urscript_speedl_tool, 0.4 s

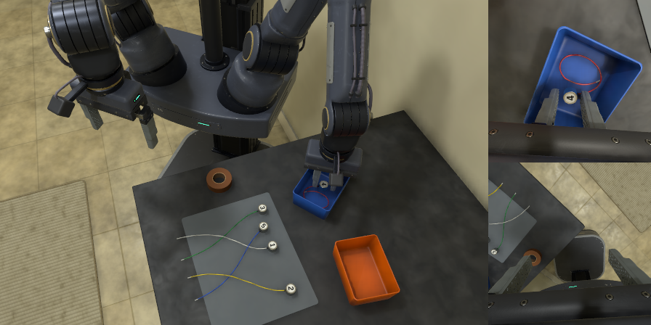R -224 539 464, 0 100 0, -92 0 38, 110. L 184 742 481, 0 100 1, -97 0 25, 31. Camera 1567, 0 81 59, 100 0 0

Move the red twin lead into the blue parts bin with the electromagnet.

speedl(in_tool([0.000, 0.000, 0.000, 0.00, 0.00, 0.00]), a=5) # right
rq_move(0) # right
speedl(in_tool([-0.001, 0.001, -0.075, 0.00, 0.00, 0.00]), a=5) # left
rq_move(184) # left
